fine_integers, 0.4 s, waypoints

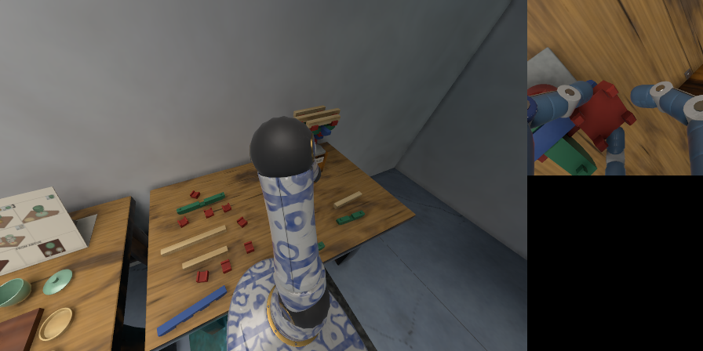R 447 -187 192, 49 -2 -87, 39 -89 24, 41, tips 0 -30 146, 20 12 144, -27 16 147. Base. Head -24 45. Camera 13 118 802, 65 -29 -70, -41 -91 0
44712,-18694,19216,28288,6791,7340,4063,0,-2990,14592,2035,1180,14440,-2713,1606,14655,0,0,0,-4216,7815

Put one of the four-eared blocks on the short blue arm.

44702,-18324,18401,28363,6826,7302,2578,0,-2416,14431,2027,1177,14444,-2096,787,14414,16,29,1,-4221,7821
